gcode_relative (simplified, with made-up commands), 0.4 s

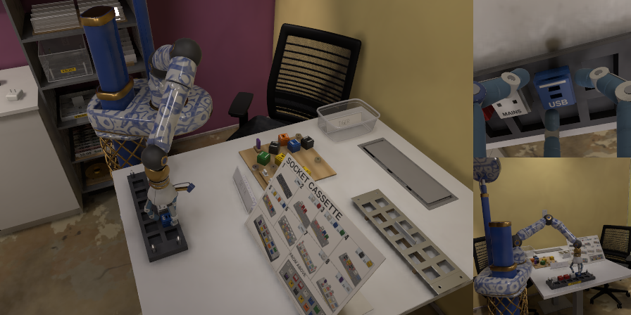R 198 -490 53, 1 1 -100, -21 -98 -1, 54, tips 0 -35 147, 30 17 147, -30 17 147. Base. Camera 578 -1227 962, -15 75 -64, 98 18 -2

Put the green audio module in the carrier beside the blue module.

G91 G1 X25.3 Y34.6 Z40.1 A-0.2 B-0.1 C3.4 S54.3
